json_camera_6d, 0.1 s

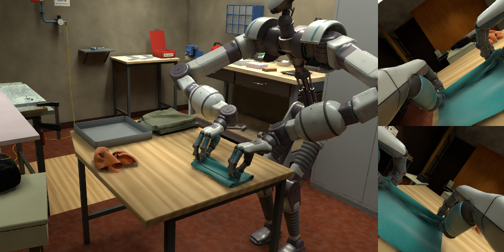R 58 134 1562, -35 93 -8, -57 -28 -78, 3, tips 24 50 152, 31 74 155, 6 73 154. L 182 186 1422, -44 90 2, 73 34 60, 0, tips 22 -53 151, 29 -74 154, 6 -70 153. Base. Camera 1372, 3 -95 -31
{"right": {"position": [0.058, 0.134, 1.562], "rotation": [0.748, 0.227, -0.624, -0.565, -0.276, -0.777], "gripper": 0.003, "thumb": [0.024, 0.050, 0.152], "index": [0.031, 0.074, 0.155], "middle": [0.006, 0.073, 0.154]}, "left": {"position": [0.182, 0.186, 1.422], "rotation": [-0.530, -0.278, 0.801, 0.726, 0.339, 0.598], "gripper": 0.000, "thumb": [0.022, -0.053, 0.151], "index": [0.029, -0.074, 0.154], "middle": [0.006, -0.070, 0.153]}, "base": [0.000, 0.000, 0.000]}

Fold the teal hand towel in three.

{"right": {"position": [0.060, 0.136, 1.565], "rotation": [0.747, 0.222, -0.627, -0.564, -0.288, -0.774], "gripper": 0.000, "thumb": [0.025, 0.076, 0.141], "index": [0.029, 0.052, 0.146], "middle": [0.006, 0.064, 0.150]}, "left": {"position": [0.184, 0.187, 1.424], "rotation": [-0.531, -0.274, 0.802, 0.723, 0.347, 0.597], "gripper": 0.000, "thumb": [0.025, -0.076, 0.141], "index": [0.029, -0.054, 0.146], "middle": [0.007, -0.064, 0.150]}, "base": [0.000, 0.000, 0.000]}
